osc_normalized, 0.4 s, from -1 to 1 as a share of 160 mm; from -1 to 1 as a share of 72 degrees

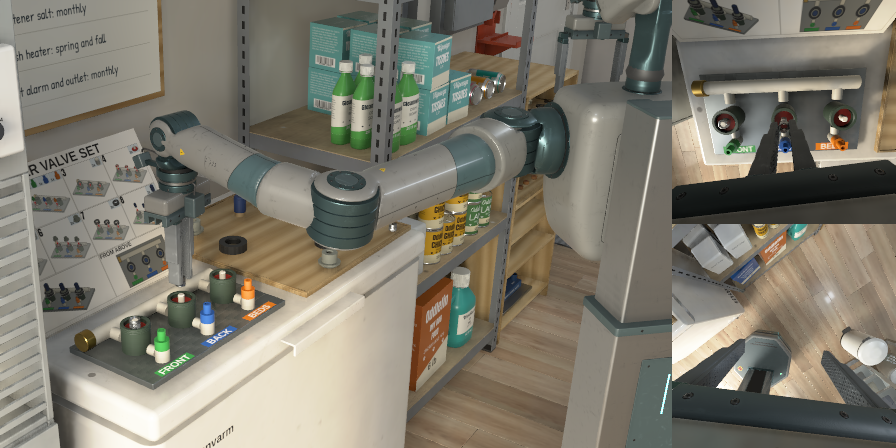R 504 -140 1162, 0 0 -100, 0 -100 0, 128. L 87 828 960, 0 0 -100, 76 -65 0, 18. Base. Camera -1382 915 1691, 89 -22 -40, -23 -97 4

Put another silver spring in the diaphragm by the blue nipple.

[0.000, 0.000, 0.000, 0.000, 0.000, 0.000, -1.00, 0.000, -0.003, -0.139, 0.000, 0.000, 0.000, 0.77, 0.000, 0.000, 0.000]
